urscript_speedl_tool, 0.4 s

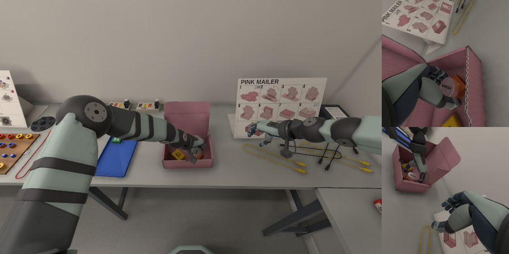R 249 472 372, -10 99 14, -61 -17 78, 40, tips 13 13 105, 17 65 105, 3 66 105, -10 66 102. L 27 608 405, 0 100 0, -70 0 -72, 56, tips 12 -5 105, 17 -74 105, 3 -73 105, -11 -74 102. Base. Head 0 47. Camera 1447, 0 73 68, 100 0 0

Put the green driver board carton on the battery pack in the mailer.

speedl(in_tool([0.000, 0.000, 0.000, 0.00, 0.00, 0.00]), a=5) # right
rq_move(127) # right
set_thumb([0.000, 0.000, 0.000]) # right
set_index([0.000, 0.000, 0.000]) # right
set_middle([0.000, 0.000, 0.000]) # right
set_ring([0.000, 0.000, 0.000]) # right
speedl(in_tool([-0.022, 0.082, -0.156, 0.00, 0.00, 0.00]), a=5) # left
rq_move(80) # left
set_thumb([0.000, -0.003, 0.000]) # left
set_index([0.000, 0.000, 0.000]) # left
set_middle([0.000, 0.000, 0.000]) # left
set_ring([0.000, 0.000, 0.000]) # left
set_base([0.000, 0.000, 0.000])
set_head([0.00, 0.00])
